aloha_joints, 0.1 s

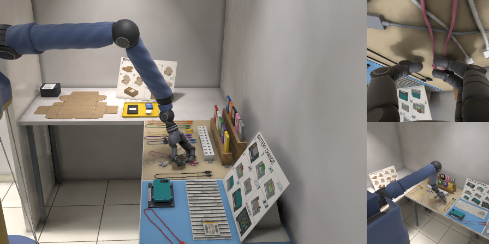R joints 49 107 -110 89 -45 -17 114, 26 -1068 12, -34 -40 -85, 79 -61 -4, 20, tips 0 -22 159, 15 20 158, -15 20 160. Torso joints 850. Base. Camera -1654 -1014 1012, 91 -2 -42, -1 -100 3
[0.847, 1.871, -1.912, 1.551, -0.782, -0.289, 1.985, 0.13, 0.000, -0.022, 0.159, 0.015, 0.020, 0.158, -0.015, 0.020, 0.160, 0.850, 0.000, 0.000, 0.000]

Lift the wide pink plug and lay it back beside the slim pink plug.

[0.846, 1.867, -1.912, 1.550, -0.784, -0.288, 1.982, 0.14, 0.000, -0.022, 0.158, 0.015, 0.022, 0.162, -0.015, 0.020, 0.160, 0.850, 0.000, 0.000, 0.000]
